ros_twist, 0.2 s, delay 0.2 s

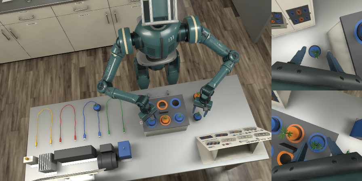R 504 -136 183, 29 18 -94, 54 -84 0, 62. L 489 193 122, 32 -20 -93, -50 -86 1, 66. Base. Camera 980 -193 1617, -44 -1 -90, 15 99 -8

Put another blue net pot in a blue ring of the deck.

right_twist: {linear: {x: -0.055, y: -0.069, z: 0.080}, angular: {x: 0.01, y: 0.00, z: -0.07}}
right_gripper: {position: 0.062}
left_twist: {linear: {x: -0.004, y: 0.001, z: -0.098}, angular: {x: 0.00, y: -0.01, z: 0.00}}
left_gripper: {position: 0.066}
cmd_vel: {linear: {x: 0.000, y: 0.000}, angular: {z: 0.00}}
